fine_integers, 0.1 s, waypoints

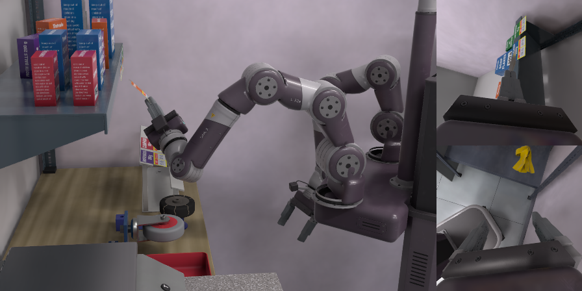R 309 -66 654, 31 41 -86, 91 -39 14, 94. L 517 381 1141, 77 -35 53, 62 56 -55, 0. Base. Camera -482 1559 1542, 53 -79 -32, -83 -56 1
30918,-6636,65356,-23715,-16328,-7494,9400,51705,38090,114084,-1493,10519,-10226,0,0,0,0

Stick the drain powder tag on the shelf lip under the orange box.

30934,-6629,65343,-23657,-16339,-7617,9400,54083,40407,116162,231,9765,-9319,0,13,17,-2
